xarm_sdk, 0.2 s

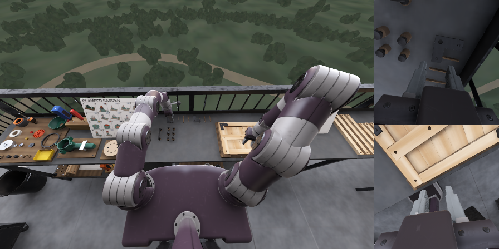R 301 -367 195, 1 -1 -100, -34 -94 0, 34. L 589 105 67, 0 -15 -99, 100 6 -1, 38. Base. Camera 12 -3 870, 53 -1 -85, -3 -100 0
right.set_servo_cartesian([301.4, -367.1, 195.4, 179.8, -0.8, -19.8])
right.set_gripper_position(308)
left.set_servo_cartesian([588.8, 105.0, 66.9, -179.7, 8.4, 93.4])
left.set_gripper_position(344)
base.move(0.0, 0.0, 0.0)

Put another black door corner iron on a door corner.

right.set_servo_cartesian([301.7, -366.9, 195.4, 179.8, -0.8, -19.8])
left.set_servo_cartesian([589.1, 107.0, 40.3, -180.1, 8.7, 93.2])
base.move(0.0, -0.1, 0.0)
